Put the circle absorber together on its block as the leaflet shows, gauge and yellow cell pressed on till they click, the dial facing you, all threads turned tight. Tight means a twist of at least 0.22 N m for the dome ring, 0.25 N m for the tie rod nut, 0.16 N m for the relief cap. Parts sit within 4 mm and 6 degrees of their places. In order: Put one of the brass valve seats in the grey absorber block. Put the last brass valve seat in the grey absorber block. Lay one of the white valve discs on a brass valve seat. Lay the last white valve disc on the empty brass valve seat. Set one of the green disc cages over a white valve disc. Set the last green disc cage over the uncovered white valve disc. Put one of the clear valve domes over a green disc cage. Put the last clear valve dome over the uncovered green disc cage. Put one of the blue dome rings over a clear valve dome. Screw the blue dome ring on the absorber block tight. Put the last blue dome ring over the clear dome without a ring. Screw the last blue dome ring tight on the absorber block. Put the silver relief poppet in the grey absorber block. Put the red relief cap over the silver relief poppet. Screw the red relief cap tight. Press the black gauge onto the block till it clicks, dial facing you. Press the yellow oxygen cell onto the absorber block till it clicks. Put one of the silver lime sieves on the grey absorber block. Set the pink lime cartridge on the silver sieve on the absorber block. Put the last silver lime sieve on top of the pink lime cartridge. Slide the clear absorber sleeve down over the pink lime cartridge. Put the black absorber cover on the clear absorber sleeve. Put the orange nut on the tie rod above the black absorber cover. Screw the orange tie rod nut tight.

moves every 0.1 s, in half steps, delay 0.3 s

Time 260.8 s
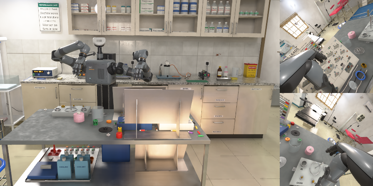C514 R376579736500600500470500405096t517487622i529606624m506607625r482607621e305551799 L495587741500600500529500596096t517513622i529394623m506393625r482393621e520602827

hold
R500494500 L500494500
R500482500e500482500 L500480500e500482500
R500464500e500464500 L500464500e500464500
R499452501e500456500 L499454501e500456500
R500448503e501454501 L500448503e501454496
R499456501e501458501 L500454500e500458497
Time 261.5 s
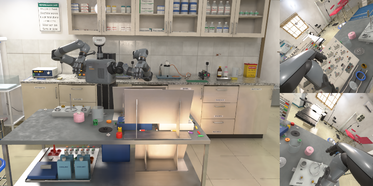C514 R376576736500600500470500405096t517487622i529606624m506607625r482607621e305549799 L495584741500600500529500596096t517513622i529394623m506393625r482393621e520600827

R500462500e500462500 L500462500e500462500
R500466500e499464499 L500466500e500464503
R500478500e497470500 L500478500e498472507
hold
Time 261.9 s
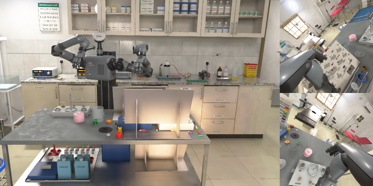C514 R376564736500600500470500405096t517487622i529606624m506607625r482607621e305537799 L495573741500600500529500596096t517513622i529394623m506393625r482393621e520588826

hold
hold
hold
hold
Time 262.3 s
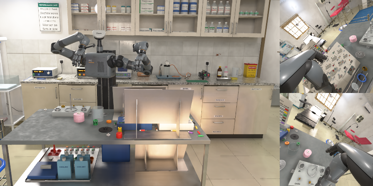C514 R376562736500600500470500405096t517487622i529606624m506607625r482607621e305533799 L495570741500600500529500596096t517513622i529394623m506393625r482393621e520585827

hold
Lr501506501
Lr503532498
Lr505561475
Lr504557450
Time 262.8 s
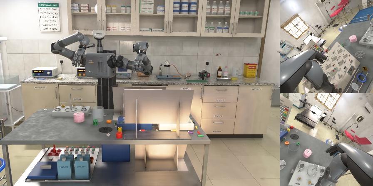C514 R376562736500600500470500405096t517487622i529606624m506607625r482607621e305533799 L495570741500600500529500596096t517513622i529394623m506393625r482393621e520585827

Lr502532454
Lr500507474
Lr500501492
Lr500500495
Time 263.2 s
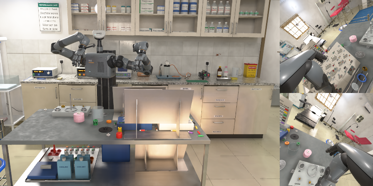C514 R376562736500600500470500405096t517487622i529606624m506607625r482607621e305533799 L495570741500600500529500596096t517513622i529394623m506393625r487459585e520584827

L493512501500504500500t500498500i500501500m500501500r500499496
L480534500500514500500t500489503i500505502m500506501r500499496
L470554501500520500500t500496501i500503501m500504500r500499499
L465566501500524500500t500496501i500504501m500501500
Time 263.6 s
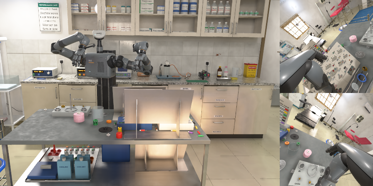C514 R376562736500600500470500405096t517487622i529606624m506607625r482607621e305533799 L495570741500600500529500596096t517513622i529394623m506393625r487461569e519585827

L462570501499524501500t500489502i499508501m500504500r500500499
L462570501499524501500t500498500i500504500m500504500r500501500
L462570501500526500500t500499500i500503500m500504500r500501500e490520521
L462570501500526500500t500503499i500501499m500504500r500500501e491516520
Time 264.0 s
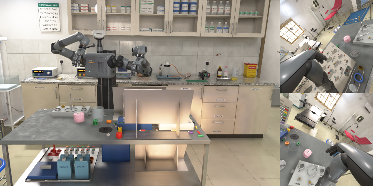C514 R376562736500600500470500405096t517487622i529606624m506607625r482607621e305533799 L489581741501600500542500591093t517507623i529398625m506397625r487460567e518590830

L459572501500524500500t500496500i500503500m500504500e490518515
L459570501499524501500t500495499i500503500m500504500e490518513
L462570501499524501500t500493499i500504500m500504500
L462572501500524500500t500498500i500504500m500505500
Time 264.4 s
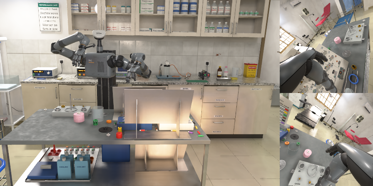C514 R376562736500600500470500405096t517487622i529606623m506607625r482607621e305533799 L480599741501600500561500579083t517503625i528405625m506402625r487460567e515596835

L462570501500524500500t500496500i500504500m500505500
L462568501499526501500t500497500i500504500m500505500
L462568501500526503500t500495500i500504500m500505500
L462568501500524500500i500504500m500505500
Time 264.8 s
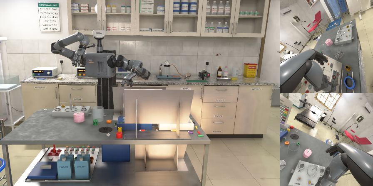C514 R376562736500600500470500405096t517487622i529606624m506607625r482607621e305533799 L471615741501600500574499567071t517497624i528409625m506408625r487460567e513599836

L463566500500524500500t500497500i500504500m500505500
L463564500499524501500t500497500i500504500m500505500
L465562501499524501500t500493500i500504500m500505500
L465560501499526501500t500492500i500505500m500505500
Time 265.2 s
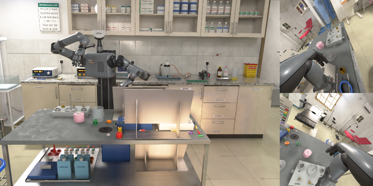C514 R376562736500600500470500405096t517487622i529606624m506607625r482607621e305533799 L463631741501600500586499551061t517492624i527414625m506414625r487460567e512601833

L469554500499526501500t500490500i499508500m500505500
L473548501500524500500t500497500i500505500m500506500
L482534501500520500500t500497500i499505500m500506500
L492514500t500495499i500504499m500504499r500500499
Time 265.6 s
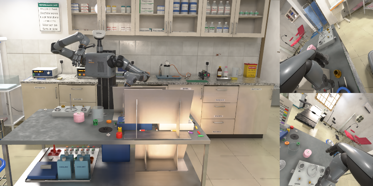C514 R376562736500600500470500405096t517487622i529606624m506607625r482607621e305533799 L455644741500600500594500533048t517485624i527420625m506420625r487460567e511603828

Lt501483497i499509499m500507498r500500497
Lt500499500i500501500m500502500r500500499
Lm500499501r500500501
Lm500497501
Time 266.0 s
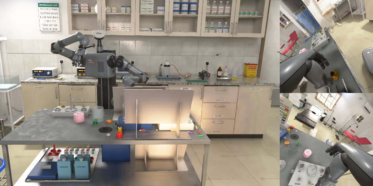C514 R376562736500600500470500405096t517487622i529606624m506607625r482607621e305533799 L452651741500600500597500522035t517479624i526427624m506427624r487460567e511604826

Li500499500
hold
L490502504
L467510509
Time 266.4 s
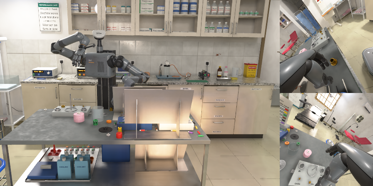C514 R376562736500600500470500405096t517487622i529606624m506607625r482607621e305533799 L452650741500600500597500523034t517478624i526427625m506427625r487460567e511604826

L450516512499500499500
L450520512
L462524509
L483530505
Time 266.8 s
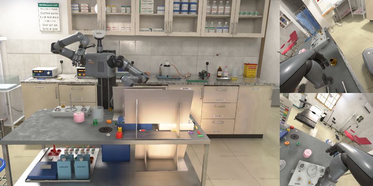C514 R376562736500600500470500405096t517487622i529606624m506607625r482607621e305533799 L448652742500600500597500523036t517479624i526427625m506427625r487460567e510606825

L497526503500500500500
hold
hold
Lt500496500i500502500m500503500
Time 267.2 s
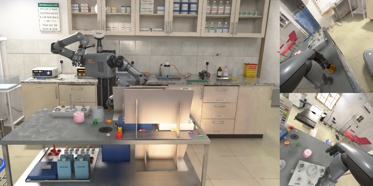C514 R376562736500600500470500405096t517487622i529606624m506607625r482607621e305533799 L441658744501600500597499523035t517479624i526427625m506427625r487460567e508608824

Lt500494500i500505500m500505500
Lt500494500m500505500
L500500500t500495500i500505500m500505500
Lt500495500i500505500m500505500
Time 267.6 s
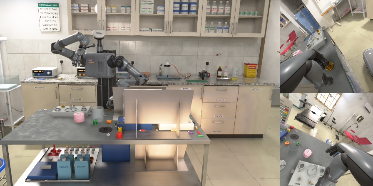C514 R376562736500600500470500405096t517487622i529606624m506607625r482607621e305533799 L441659744501600500597499523033t517477624i526428625m506428625r487460567e508608825

Lt500495500i500501500m500505500
Lt500495500i500499500m500505500
Lt500495500m500505500
Lt500495500m500505500
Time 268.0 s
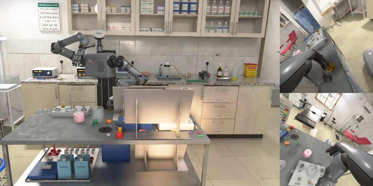C514 R376562736500600500470500405096t517487622i529606624m506607625r482607621e305533799 L441659744501600500597499523020t517471624i525434625m506435625r487460567e508608825

Lt500495500i500499500m500506500
Lt500495500m500506500
Lt500495500m500506500
Lm500503500
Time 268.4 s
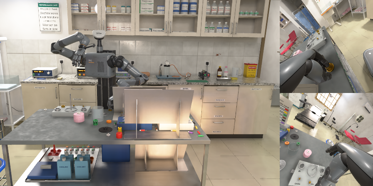C514 R376562736500600500470500405096t517487622i529606624m506607625r482607621e305533799 L441659744501600500597499523012t517466624i525433625m506440625r487460567e508608825

Lt500495499i500503500m500502499r500500499
Lt500491497i499507499m500504498r500500497
Lt501488495i499509498m500506497
Lr500500497
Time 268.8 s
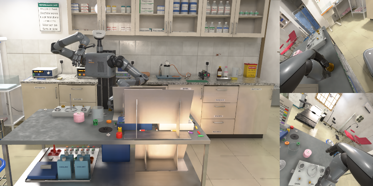C514 R376562736500600500470500405096t517487622i529606624m506607625r482607621e305533799 L441659744501600500597499523003t517460624i525432625m506447625r487460567e508608825

Lt500498499i500501500m500503499r500500497
Lt500497499i500501500r500500497
Lt500495498i500502499m500504498
Lt500497499i500501500m500501499r500500501
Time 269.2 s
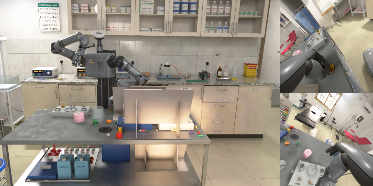C514 R376562736500600500470500405096t517487622i529606624m506607625r482607621e305533799 L441659744501600500597499523000t518454622i525439624m506449624r487460563e508608825

Lt500500499i500499500m500499500r500500502
Lt500501500
Lt500502500i500498500m500498500
Lt500502500i500497500m500497500
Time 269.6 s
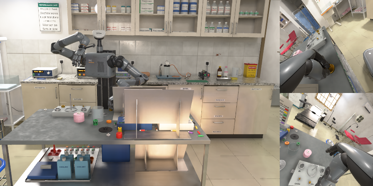C514 R376562736500600500470500405096t517487622i529606624m506607625r482607621e305533799 L441659744501600500597499523000t518455622i525439624m506448624r487460563e508608825

Lt500507500i501493500m500494500
Lt499516501i501485500m500486500r500500502
Lt499520501i502479500m500483500r500500503
Lt499516501i502480500
Lt500510501i501491501r500500502
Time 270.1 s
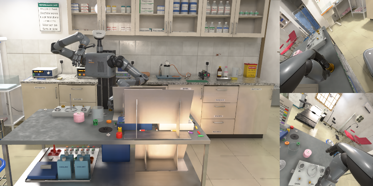C514 R376562736500600500470500405096t517487622i529606623m506607625r482607621e305533799 L441659744501600500597499523010t518462622i526431624m506441624r487460563e508608825

Li500501501
L500498500
L500484500t500501500i500505500m500499500
L500470500
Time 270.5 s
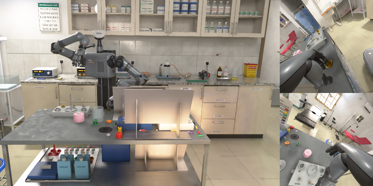C514 R376562736500600500470500405096t517487622i529606624m506607625r482607621e305533799 L441659744501600500597499523041t517479623i527415625m506428624r487460566e508608825

L500468500
L500472500i500502500
L500482500i500503500
Li500504500
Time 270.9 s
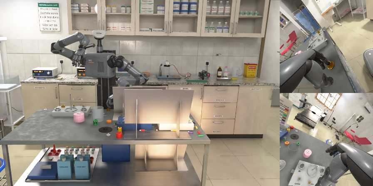C514 R376562736500600500470500405096t517487622i529606624m506607625r482607621e305533799 L441654744501600500597499523040t517479623i527419625m506427624r487460567e509607824

Li500505500
Li500505500
L497500500500502500500
L476492501500516500500
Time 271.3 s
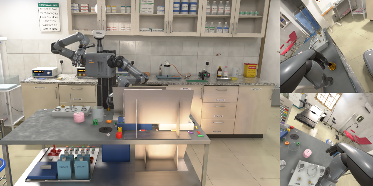C514 R376562736500600500470500405096t517487622i529606624m506607625r482607621e305533799 L441651744501600500597499523038t517479623i526423625m506427624r487460567e509606824

L455486502501532499500
R499500499 L456498501501534499500
L467512498500528500500
L483510500500516500500
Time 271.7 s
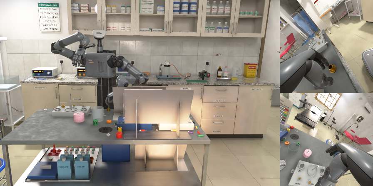C514 R376561736500600500470500405096t517487622i529606624m506607625r482607621e305533799 L436650744501600500599499511036t517480623i526427625m506427624r487460567e509606818

L496502501500506500500
L500500503
hold
L500502500
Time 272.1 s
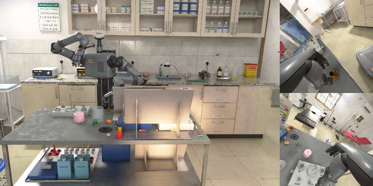C514 R376562736500600500470500405096t517487622i529606624m506607625r482607621e305533799 L432652744502600500600498497036t517479623i526427625m506427624r487460567e507607812

L500514500
L501528501
L501532501
L501528501
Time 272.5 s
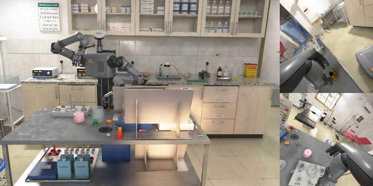C514 R376562736500600500470500405096t517487622i529606624m506607625r482607621e305533799 L432653744502600500600498497036t517479623i526427625m506427624r487460567e507607812

L500518500499500501500
hold
hold
Lt500499500i500502500m500501500
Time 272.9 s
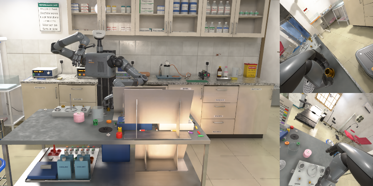C514 R376562736500600500470500405096t517487622i529606623m506607625r482607621e305533799 L432659744501600500600499497036t517479623i526427625m506427624r487460567e506608813

Lt500496500i500505500m500504500
hold
Lt500496500i500505500m500504500
Lt500496500i500505500m500504500
Lt500496500i500505500m500504500
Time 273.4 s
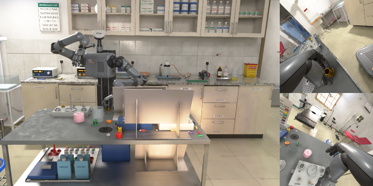C514 R376562736500600500470500405096t517487622i529606624m506607625r482607621e305533799 L432659744501600500600499497031t517478624i526430625m506429624r487460567e506609813

Lt500496500i500505500m500504500
Lt500496500i500505500m500504500
Lt500496500i500503500m500504500
Lt500501500i500500499m500504501
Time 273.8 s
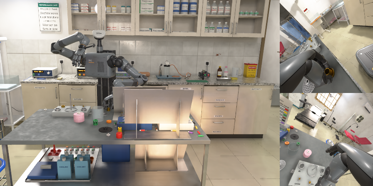C514 R376562736500600500470500405096t517487622i529606624m506607625r482607621e305533799 L432659744501600500600499497022t517473624i525435625m506434624r487460567e506608813

Lm500504501
Lt500498500i500502500m500500499
Lt500492499i500504500m500501499r500500499
Lt501487497i499506499m500503498r500500497
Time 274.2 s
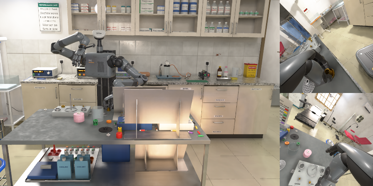C514 R376561736500600500470500405096t517487622i529606624m506607625r482607621e305533799 L432659744501600500600499497018t517472624i525437625m506438625r487460567e506608813

Lt501490498m500503499
Lt501490497m500504498r500500497
Lr500500497
Li500506498r500500497
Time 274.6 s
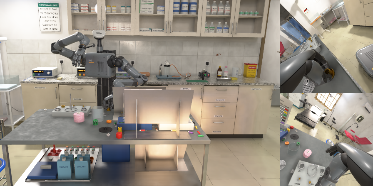C514 R376562736500600500470500405096t517487622i529606624m506607625r482607621e305533799 L432659744501600500600499497016t517470624i525438625m506439624r487460565e506608813

Lr500500497
L500498500t501490497r500500497
L500486494t502489497
L500470486r500499498
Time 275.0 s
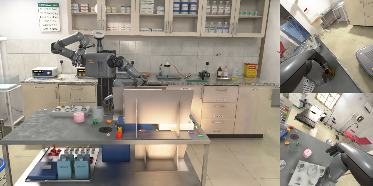C514 R376562736500600500470500405096t517487622i529606624m506607625r482607621e305533799 L432659744501600500600499497015t516470624i525438625m506439624r487460561e506608813

L495456466i499507498m500504498
L488448442t501488497m500505498r500499499
L473448429t501487496r500499499
L459452426i499508498r500499499
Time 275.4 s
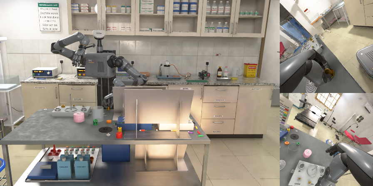C514 R376561736500600500470500405096t517487622i529606624m506607625r482607621e305533799 L432653740501600500600499497015t517470623i525438625m506439624r487459558e506608810

L442458429r500499499
L432464433500500500500
L422470440
L417478447
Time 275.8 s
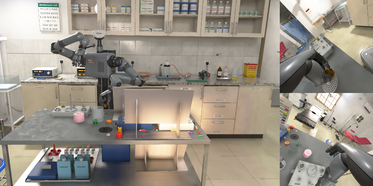C514 R376562736500600500470500405096t517487622i529606624m506607625r482607621e305533799 L424643724501600500600499497015t517470623i525438625m506439624r487458557e498607792

L413484451499500501500
L410486456
L406490461
L403494466
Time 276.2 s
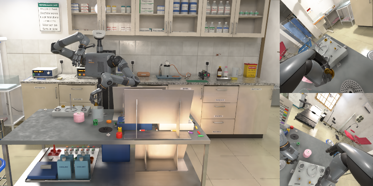C514 R376562736500600500470500405096t517487622i529606624m506607625r482607621e305533799 L406638711501600501600499497015t516470623i525438625m506439624r486458557e483606776

L401498470
L400500475
L398504482
L400506486
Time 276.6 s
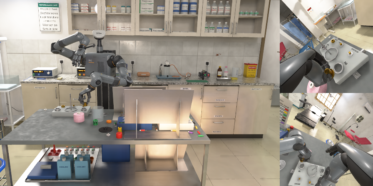C514 R376562736500600500470500405096t517487622i529606624m506607625r482607621e305533799 L385636703501600501600499498015t516470623i525438625m506439624r486458557e465604765

L398508493499500501500
L398508499t502488497i499508497
L398512507
L399514517
